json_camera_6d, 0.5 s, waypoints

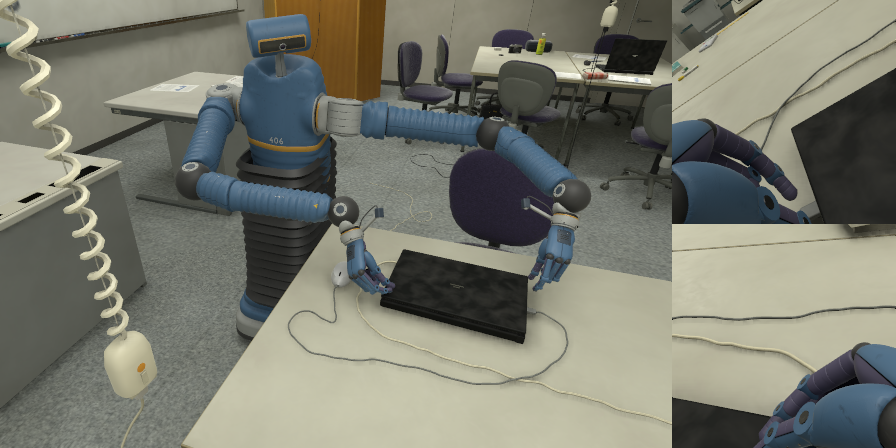R 140 167 1169, 72 66 21, -41 66 -63, 0, tips 15 32 144, 18 49 141, 1 36 83, -9 32 71. L 517 146 1148, -23 84 50, 22 -45 86, 21, tips 17 -17 144, 15 -71 142, 6 -35 79, -9 -31 70. Camera 1525, 1 -86 -51
{"right": {"position": [0.140, 0.167, 1.169], "rotation": [0.557, -0.367, -0.745, -0.414, 0.655, -0.632], "gripper": 0.000, "thumb": [0.015, 0.032, 0.144], "index": [0.018, 0.049, 0.141], "middle": [0.001, 0.036, 0.083], "ring": [-0.009, 0.032, 0.071]}, "left": {"position": [0.517, 0.146, 1.148], "rotation": [-0.947, -0.309, 0.083, 0.224, -0.455, 0.862], "gripper": 0.021, "thumb": [0.017, -0.017, 0.144], "index": [0.015, -0.071, 0.142], "middle": [0.006, -0.035, 0.079], "ring": [-0.009, -0.031, 0.070]}}

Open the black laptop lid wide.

{"right": {"position": [0.140, 0.173, 1.172], "rotation": [0.560, -0.361, -0.746, -0.416, 0.656, -0.629], "gripper": 0.008, "thumb": [0.015, 0.031, 0.144], "index": [0.011, 0.075, 0.147], "middle": [-0.001, 0.034, 0.081], "ring": [-0.009, 0.032, 0.071]}, "left": {"position": [0.515, 0.117, 1.182], "rotation": [-0.895, -0.357, -0.268, -0.064, -0.492, 0.868], "gripper": 0.020, "thumb": [0.014, -0.015, 0.144], "index": [0.015, -0.067, 0.142], "middle": [0.006, -0.035, 0.080], "ring": [-0.009, -0.032, 0.070]}}
